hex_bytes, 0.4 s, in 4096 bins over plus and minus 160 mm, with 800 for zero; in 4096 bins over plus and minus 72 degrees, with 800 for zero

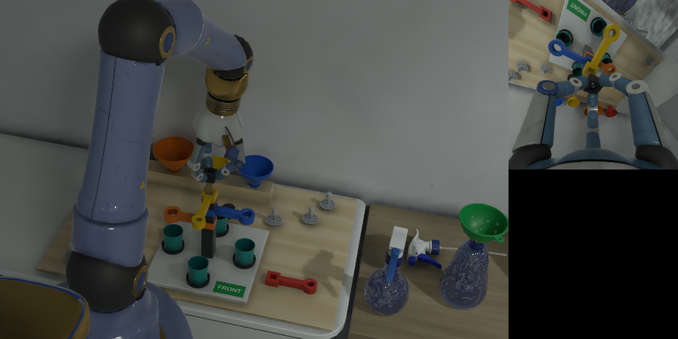R -36 903 1134, -12 99 2, -96 -12 24, 21, tips 0 -17 145, 17 9 146, -18 9 146. Base. Camera 1140, 3 62 78, 100 -5 0

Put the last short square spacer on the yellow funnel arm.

7FD7D0947800800800F4A800800800800800800800800800800800800
